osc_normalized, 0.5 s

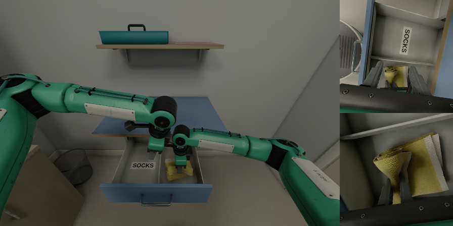R 486 -47 722, -12 0 -99, 99 -1 -12, 14. L 459 68 904, 17 25 -95, 99 -2 17, 54. Base. Head 0 33. Camera 144 0 1284, 83 0 -55, 0 -100 0

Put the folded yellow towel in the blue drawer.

[-0.188, 0.003, -0.159, 0.007, 0.361, -0.001, 0.86, 0.791, 0.351, 0.045, -0.138, 0.099, -0.085, -0.41, 0.000, 0.000, 0.000, 0.000, 0.000]
